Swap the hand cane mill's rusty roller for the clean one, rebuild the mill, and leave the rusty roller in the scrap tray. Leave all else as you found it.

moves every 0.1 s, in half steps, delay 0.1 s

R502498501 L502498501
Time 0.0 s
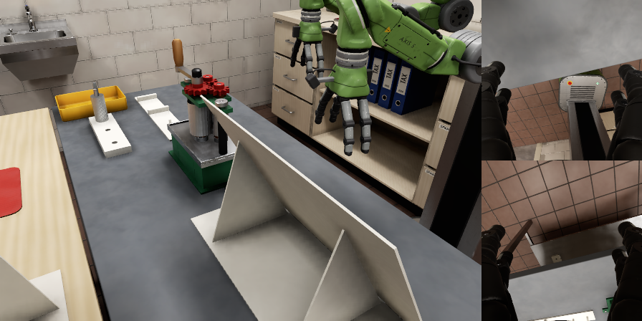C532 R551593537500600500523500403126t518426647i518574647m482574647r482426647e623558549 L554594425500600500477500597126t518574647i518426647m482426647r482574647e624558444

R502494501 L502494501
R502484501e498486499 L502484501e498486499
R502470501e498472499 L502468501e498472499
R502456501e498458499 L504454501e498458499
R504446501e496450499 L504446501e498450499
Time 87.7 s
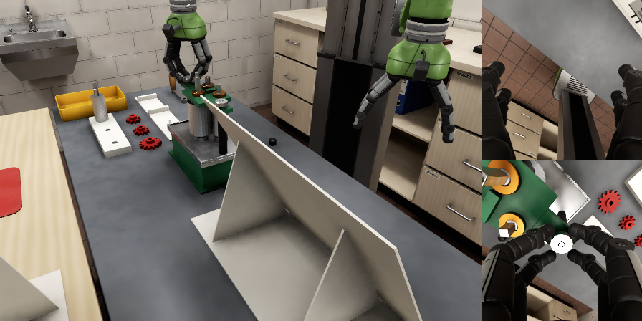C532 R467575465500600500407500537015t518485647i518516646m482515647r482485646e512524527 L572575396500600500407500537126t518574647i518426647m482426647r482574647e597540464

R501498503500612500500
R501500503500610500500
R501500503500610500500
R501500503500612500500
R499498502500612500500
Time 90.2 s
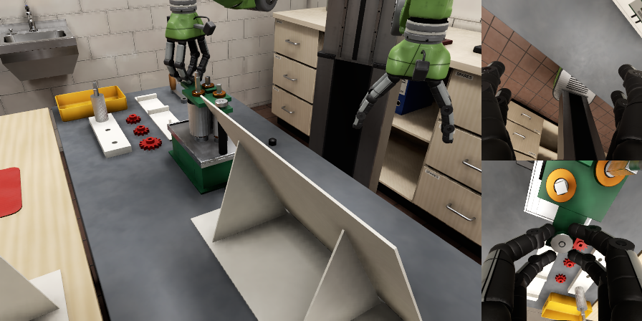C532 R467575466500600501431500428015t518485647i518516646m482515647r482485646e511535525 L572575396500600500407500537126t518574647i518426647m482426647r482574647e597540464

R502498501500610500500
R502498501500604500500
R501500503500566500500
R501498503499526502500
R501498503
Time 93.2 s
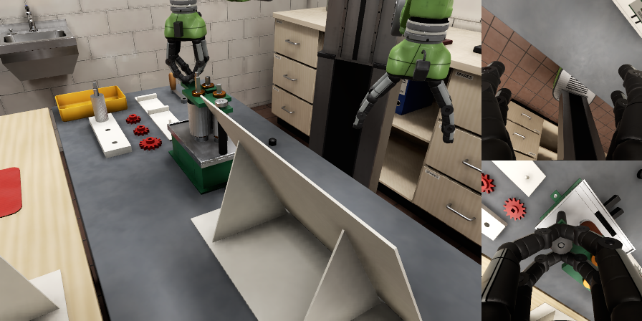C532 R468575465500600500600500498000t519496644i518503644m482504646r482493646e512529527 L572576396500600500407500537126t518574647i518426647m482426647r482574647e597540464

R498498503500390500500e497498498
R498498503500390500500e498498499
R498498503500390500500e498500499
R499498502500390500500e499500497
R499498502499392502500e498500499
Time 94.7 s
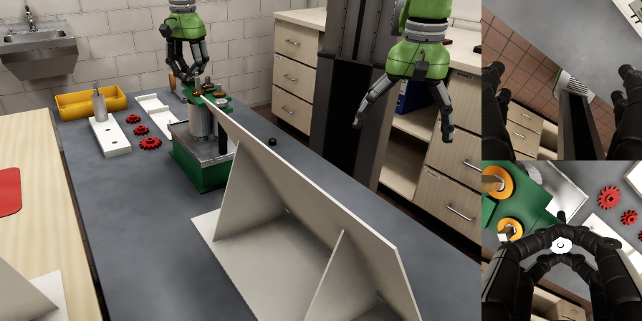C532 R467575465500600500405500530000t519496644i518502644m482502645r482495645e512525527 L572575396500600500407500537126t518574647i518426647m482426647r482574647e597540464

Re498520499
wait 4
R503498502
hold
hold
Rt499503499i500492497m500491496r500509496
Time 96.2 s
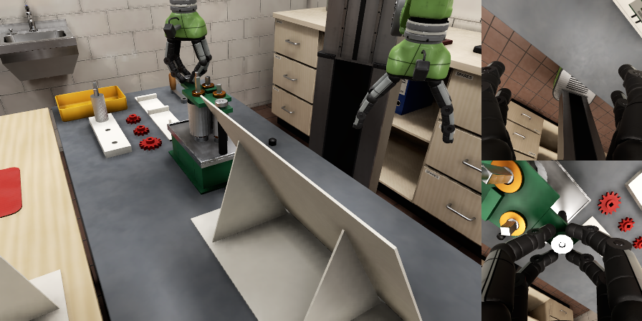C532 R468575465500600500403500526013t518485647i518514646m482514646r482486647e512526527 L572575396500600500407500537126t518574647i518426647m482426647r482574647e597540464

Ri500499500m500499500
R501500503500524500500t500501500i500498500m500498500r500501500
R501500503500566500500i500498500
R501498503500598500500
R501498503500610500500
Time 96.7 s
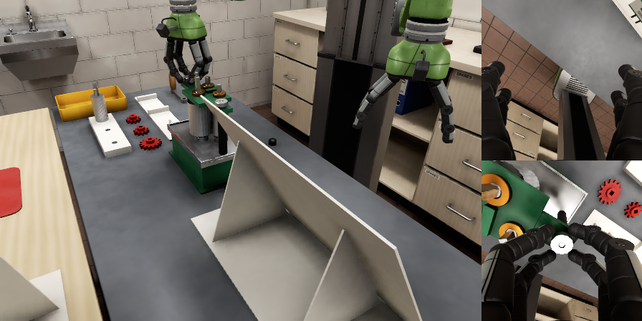C532 R468575465500600501416500554014t518485647i518515647m482515647r482485647e512527527 L572575396500600500407500537126t518574647i518426647m482426647r482574647e597540464

R502498501499610502500
R501498503499610502500
R501498503500610500500
R501500503500610500500
R502500501500610500500e496508495
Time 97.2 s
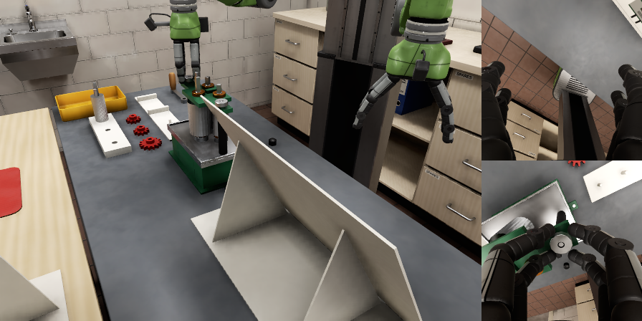C532 R468575465500600500501500600014t518485647i518515647m482515647r482485647e511533526 L572575396500600500407500537126t518574647i518426647m482426647r482574647e597540464

R502500501500610500500
R501498503500610500500e498502499
R501498503500612500500e498498499
R501498503500612500500e498498499
R501500503500610500500e498502499
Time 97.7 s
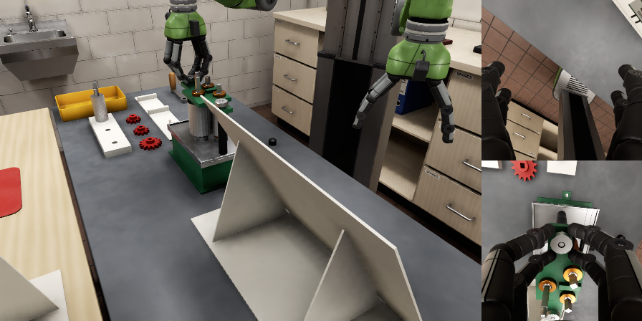C532 R468575465500600500586500551014t518485647i518515647m482515647r482485647e511535526 L572576396500600500407500537126t518574647i518426647m482426647r482574647e597540464

R501500503500610500500e498500499
R501498503500610500500e498498499
R501498503500610500500e498500499
R501498503500610500500e498500499
R502500501500612500500e498500499
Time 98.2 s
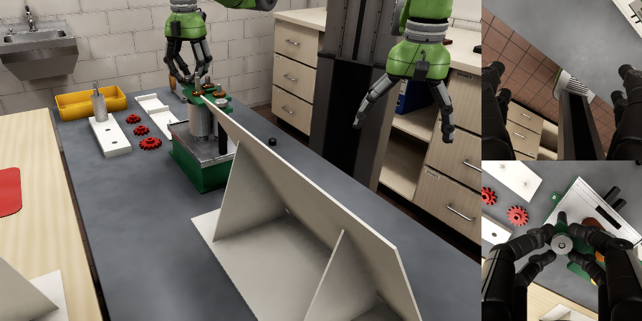C532 R467575465500600500589500455014t518485647i518515647m482515647r482485647e511535526 L572575396500600500407500537126t518574647i518426647m482426647r482574647e597540464

R502498501500612500500e498500499
R501498503500610500500e498500499
R501498503498610499500e498500499
R501500503498610499500e498500499
R501500503500610500500e498500499
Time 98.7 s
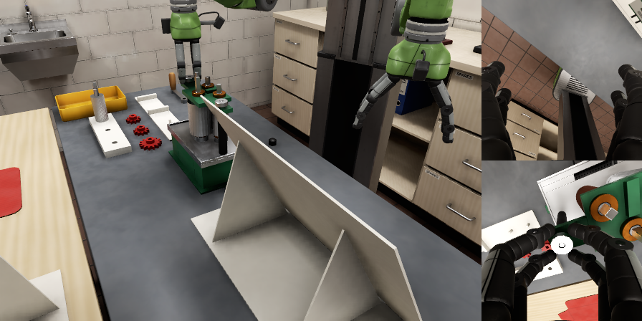C532 R468575465500600500499500400014t518485647i518515647m482515647r482485647e511535525 L572575396500600500407500537126t518574647i518426647m482426647r482574647e597540464

R501498503500612500500e499500497
R501498503500612500500e499500497
R501498503500610500500e499500497
R501500503500610500500
R501500503500610500500
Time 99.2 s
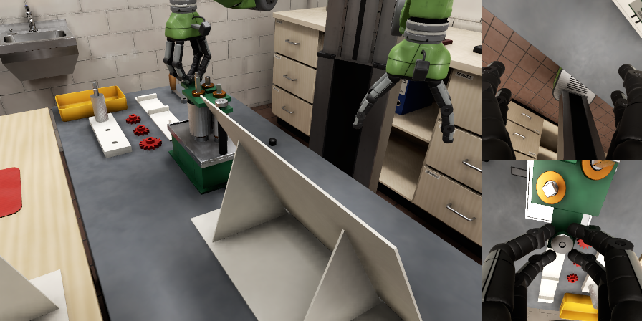C532 R468575465500600500420500440014t518485647i518515647m482515647r482485647e511535525 L572575396500600500407500537126t518574647i518426647m482426647r482574647e597540464

R499498502500610500500
R499498502500586500500
R502498501500544500500
hold
hold
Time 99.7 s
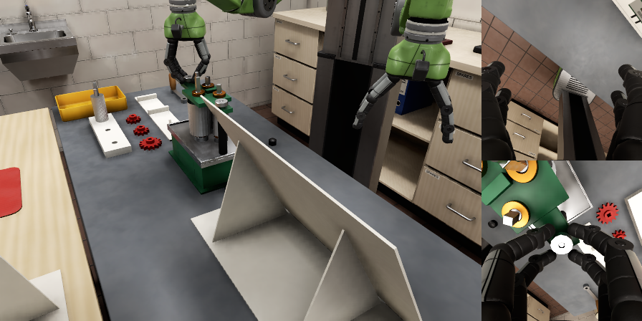C532 R467575465501600500400500506014t518485647i518515647m482515647r482485647e510539524 L572576396500600500407500537126t518574647i518426647m482426647r482574647e597540464

hold
R501500503t500505500i500495500m500495500r500506500
hold
Rt500505500i500495500m500495500r500506500
Rt500505500i500495500m500495500r500506500
Rt500505500i500495500m500494500r500506500
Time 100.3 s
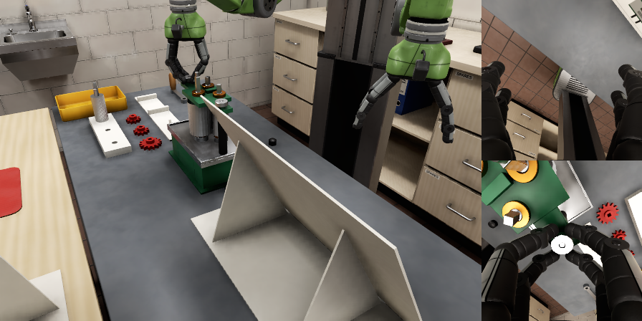C532 R468575465500600500400500505005t518490647i518511647m482511647r482490647e510539524 L572575396500600500407500537126t518574647i518426647m482426647r482574647e597540464

Rt500505500i500495500m500494500
R501498503499476502500t500502499i500497498m500496498r500504498
R501498503499434502500t500505497i500492496m500492496r500509495
R501500503500402500500t500508495i500487493m500488493r500514492
R501498503500390500500t500509495i500486493m500487493r500515492
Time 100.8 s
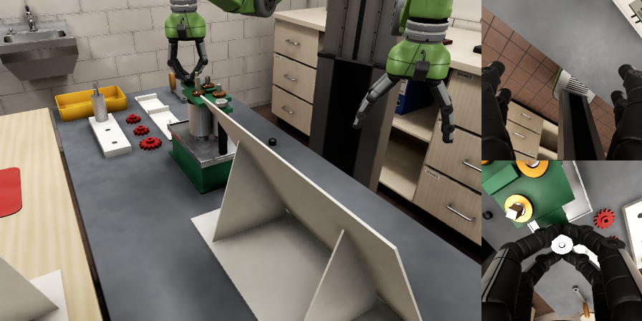C532 R468575465500600500401500484000t519494647i518508647m482507647r482493647e510538525 L572576396500600500407500537126t518574647i518426647m482426647r482574647e597540464

R501498503500390500500i500486494m500487494r500515493
R501498503500390500500
R501496503500390500500
R501498503500390500500
R501498503500390500500
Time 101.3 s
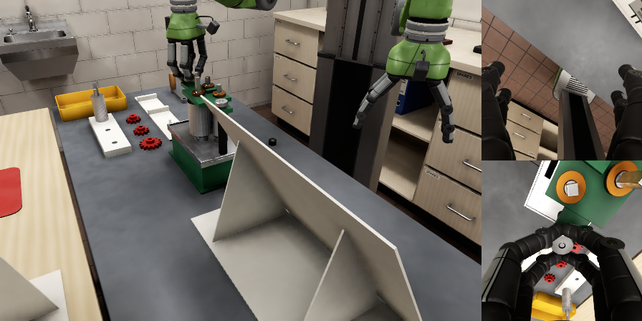C532 R467575465500600500461500408000t519495645i518507646m482506646r482494646e511534526 L572575396500600500407500537126t518574647i518426647m482426647r482574647e597540464

R501498503500390500500
R501498503500390500500
R501498503500390500500
R501498503500390500500e500492500
R501498503500390500500
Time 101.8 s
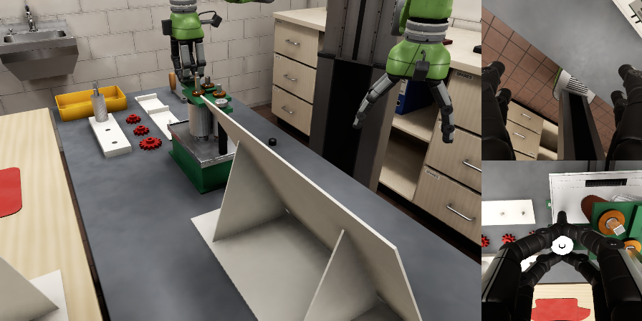C532 R467575465500600500565500424000t519495645i518507646m482506646r482494646e512529527 L572575396500600500407500537126t518574647i518426647m482426647r482574647e597540464

R501498503500390500500e498498499
R503498504500388500500e499504497
R503498504500388500500
R501498503500390500500
R501498503500390500500
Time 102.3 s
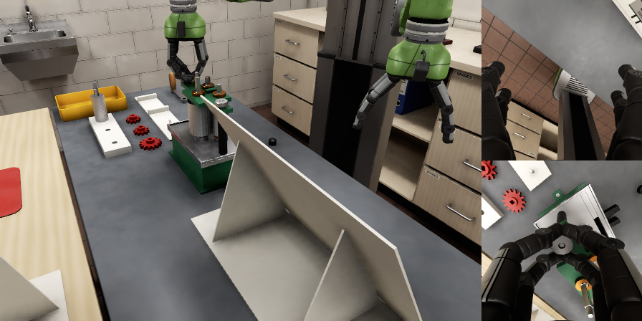C532 R467575465500600500600500505000t519495645i518507646m482506646r482494647e512528527 L572576396500600500407500537126t518574647i518426647m482426647r482574647e597540464

R503498504500390500500
R501498503500390500500
R501498503498390499500
R501498503498390499500
R501498503499390502500
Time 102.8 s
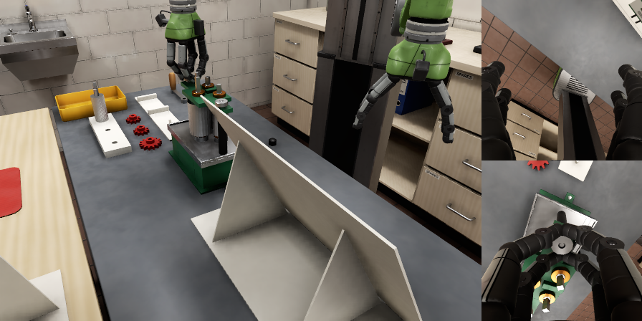C532 R467575465501600500549500587000t519495645i518506646m482506646r482494647e512523527 L572576396500600500407500537126t518574647i518426647m482426647r482574647e597540464

R501498503499390502500
R501498503500388500500
R501498503500388500500
R501498503500390500500
R501498503500390500500
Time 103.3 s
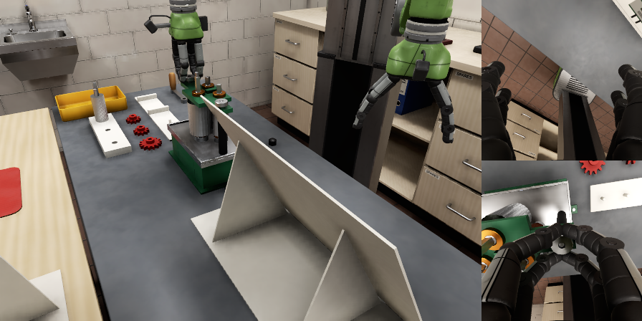C532 R467575465500600500452500588000t519495645i518506646m482506646r482494647e512523527 L572576396500600500407500537126t518574647i518426647m482426647r482574647e597540464

R501500503500390500500
R501500503498414499500
R501498503498456499500
hold
hold
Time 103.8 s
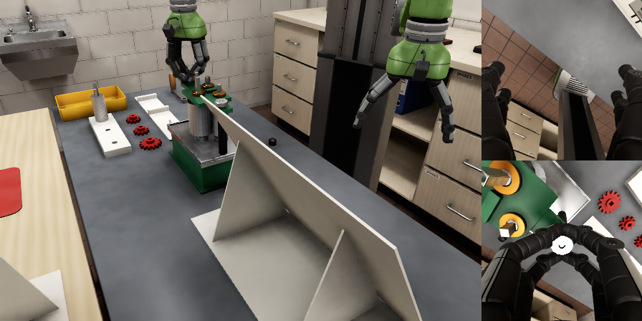C532 R467575465500600500404500527000t519495645i518506646m482506646r482494647e512523528 L572575396500600500407500537126t518574647i518426647m482426647r482574647e597540464

Rt500505498i500491496m500492496r500510495
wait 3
R500500504
hold
Re494536490
Rt499506497i500489495m500491496r500512495
Rt499505498i500491496m500492497r500510496
R501498503t499502499i500495497m500496498r500506497e497506496
Rt500495500i500503499m500503500r500498499e496510495
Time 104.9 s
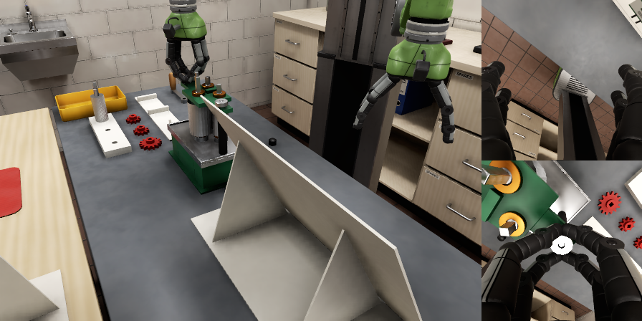C532 R467575465500600500404500527000t519495646i518506646m482506646r482494647e512523528 L572576396500600500407500537126t518574647i518426647m482426647r482574647e597540464

Rt500491501i500508500m500508501r500492500
Rt500491501i500508501m500508501r500491500
Rt500492501i500508501m500508501r500491500
Rt500497500i500503500m500504500r500496500
Rt499500500i500501500
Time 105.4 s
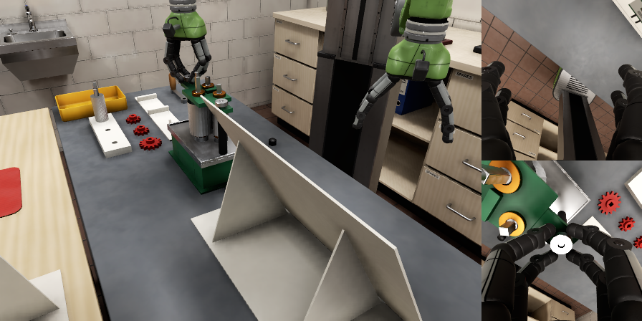C532 R467575465500600500404500527015t519484647i518515647m482514647r482485646e512524527 L572575396500600500407500537126t518574647i518426647m482426647r482574647e597540464

R501498503500506500500t500501500
R501498503500544500500r500501500
R501498503500584500500
R501500503500606500500
R501500503500610500500
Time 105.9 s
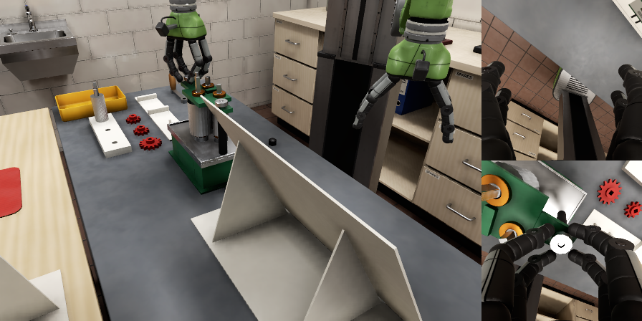C532 R467575465500600500416500555015t519485647i518515646m482516646r482485646e512526527 L572575396500600500407500537126t518574647i518426647m482426647r482574647e597540464

R501500503500608500500
R501498503500608500500
R502498501500610500500m500499500
R502498501500610500500
R501500503500608500500
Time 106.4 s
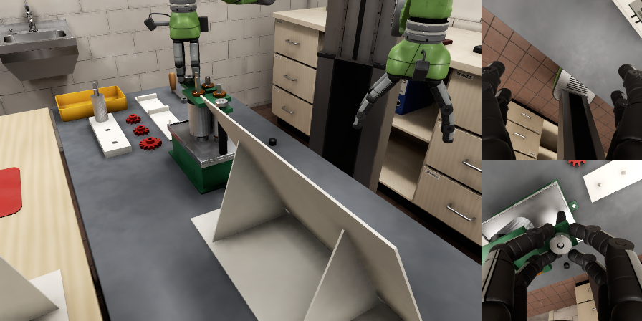C532 R467575465500600500512500599015t519485647i518515646m482515646r482485646e511533526 L572575396500600500407500537126t518574647i518426647m482426647r482574647e597540464

R501500503500608500500e496508495
R499498502500608500500
R501498503500610500500e497500496
R501500503500610500500e499498497
R501498503500608500500
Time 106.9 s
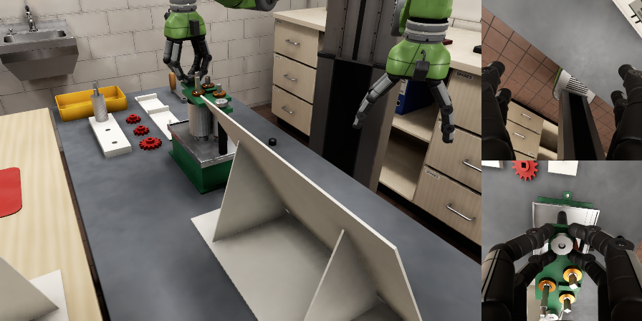C532 R467575466500600500590500544015t519485647i518515646m482515646r482485646e511534526 L572575396500600500407500537126t518574647i518426647m482426647r482574647e597540464

R502498501500608500500e497504496
R502498501500610500500e499500497
R501500503500610500500e498498499
R501500503500608500500e498496499
R501498503498608499500e498500499
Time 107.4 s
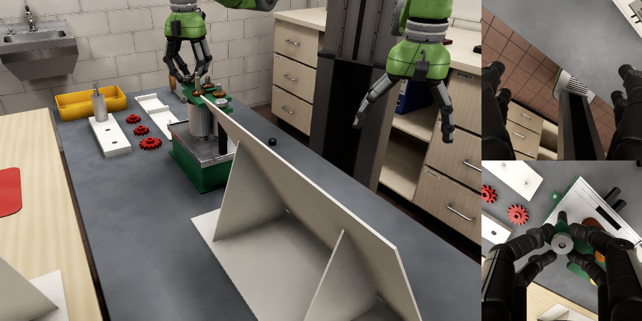C532 R467575465499600500590501457015t519485647i518515646m482515646r482485646e511535526 L572576396500600500407500537126t518574647i518426647m482426647r482574647e597540464

R501500503498610499500e498500499
R501500503500610500500e498500499
R501498503500610500500e499498497
R501500503500610500500e498500499
R501498503500608500500e498500499
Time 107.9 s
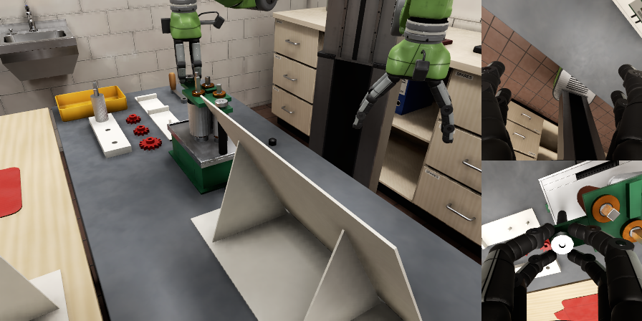C532 R467575465500600500512500401015t519485647i518515646m482515646r482485646e511535526 L572575396500600500407500537126t518574647i518426647m482426647r482574647e597540464

R501498503500608500500e498500499
R501498503498610499500e498500499
R501500503498610499500
R501500503500608500500
R502498501500608500500
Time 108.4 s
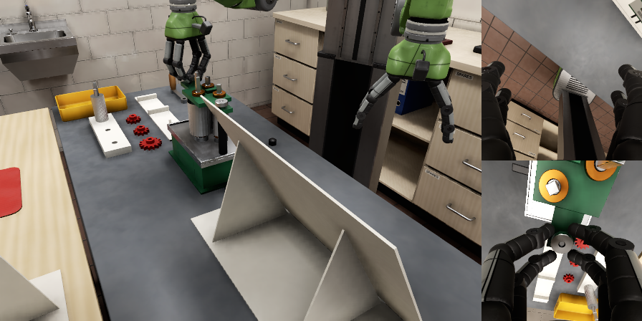C532 R467575466500600500423500436015t519485647i518515646m482515646r482485646e511535525 L572575396500600500407500537126t518574647i518426647m482426647r482574647e597540464

R502498501500602500500e495514493
R501498503500566500500
hold
R501498503
hold
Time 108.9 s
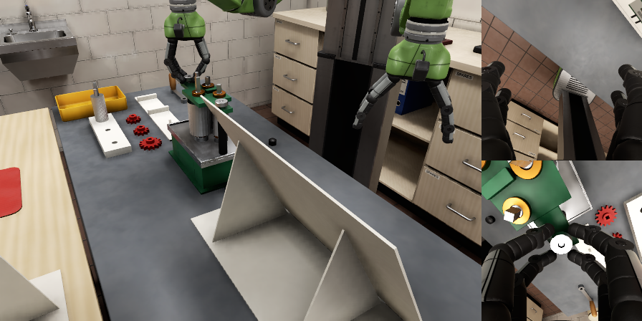C532 R467575465500600500400500500015t519485647i518515646m482515646r482485646e510538524 L572576396500600500407500537126t518574647i518426647m482426647r482574647e597540464

R501498503500500500500t500503500i500498500m500498500r500502500
Rt500505500i500495500m500495500r500504500
Rt500505500
Rt500505500i500495500m500495500r500504500
Rt500501500i500495500m500495500r500504500
Ri500495500m500495500r500504500
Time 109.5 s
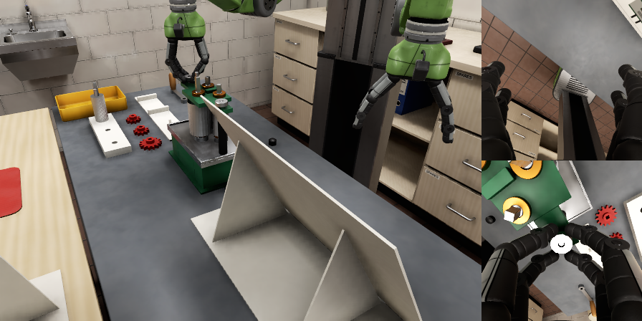C532 R467575465500600500400500499006t519489647i518511647m482510646r482489646e510538524 L572576396500600500407500537126t518574647i518426647m482426647r482574647e597540464

R501500503500492500500i500500499m500495500r500504501
R501500503500456500500i500501499m500500499r500505500
R501500503500416500500t500503499i500496499m500497499r500502499
R502500501500394500500t500506497i500489496m500492496r500507496
R502498501500390500500t500509496i500484494m500487494r500511494
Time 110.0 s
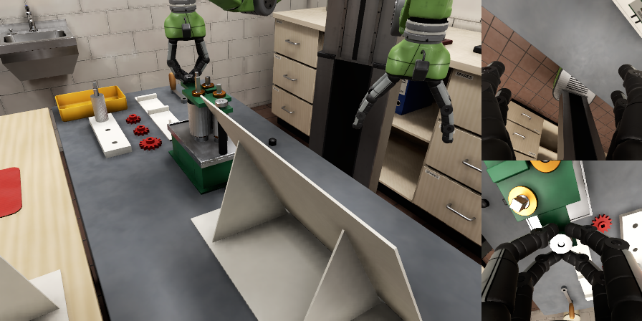C532 R467575465500600500409500460003t519490647i518510647m482507647r482493647e510536525 L572576396500600500407500537126t518574647i518426647m482426647r482574647e597540464

R503498504500392500500t500509496i500485493m500486493r500513493
R502498505498392499500
R500498504498390499500
R501498503500390500500
R501498503499390502500
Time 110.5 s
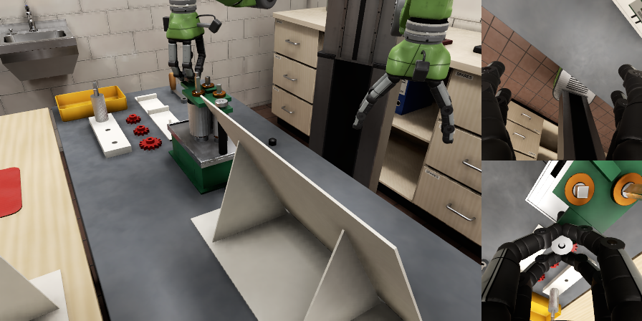C532 R467575465500600500475500403000t519494645i518506646m482505646r482493646e511533526 L572576396500600500407500537126t518574647i518426647m482426647r482574647e597540464

R500498504500392500500
R500498504500392500500
R500498504500390500500e500494500
R500498504500390500500
R500498504500390500500e498500499
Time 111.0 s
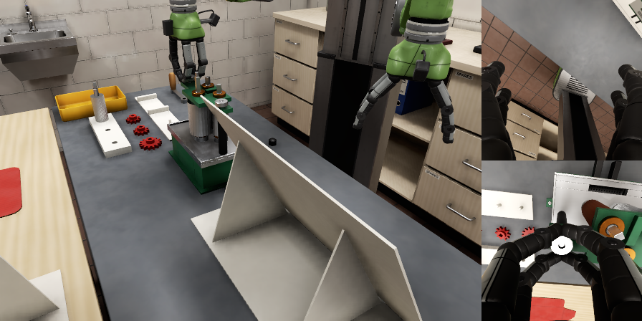C532 R467575465500600500568500427000t519495645i518506646m482505646r482493646e512529527 L572576396500600500407500537126t518574647i518426647m482426647r482574647e597540464

R500498504500390500500e498504499
R500498504500392500500e498504499
R500498504500392500500e498500499
R500498504499390502500e498500499
R500498504499390502500e498500499
